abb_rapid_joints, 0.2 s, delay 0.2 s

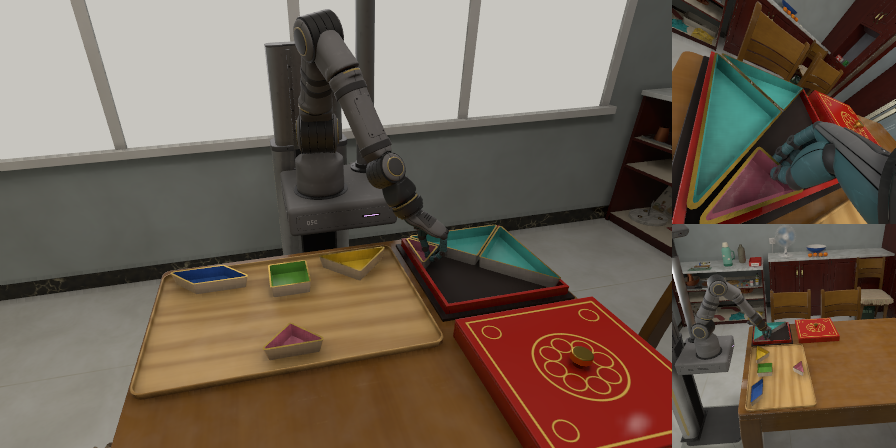R joints 10 20 30 132 79 12 -103, 388 191 824, -11 5 -99, 70 71 -4, 0, tips 12 34 104, 20 45 105, 4 45 105. Torso joints 503. Base. Camera 1102 -145 1324, -87 15 -48, 19 98 -4
MoveAbsJ [10.0,20.0,29.9,131.8,78.7,11.6,-102.8], vmax, fine, tool0;
g_MoveTo 0.0;
Set_thumb [11.6,33.6,104.1];
Set_index [20.2,45.4,105.0];
Set_middle [4.5,45.0,105.4];
Set_torso [503.1];
Set_base [0.0,0.0,0.0];

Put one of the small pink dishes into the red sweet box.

MoveAbsJ [10.0,20.0,29.8,131.8,78.7,11.7,-102.8], vmax, fine, tool0;
g_MoveTo 11.0;
Set_thumb [11.8,26.7,104.4];
Set_index [20.6,52.1,105.1];
Set_middle [5.6,52.8,105.8];
Set_base [0.1,0.0,0.0];
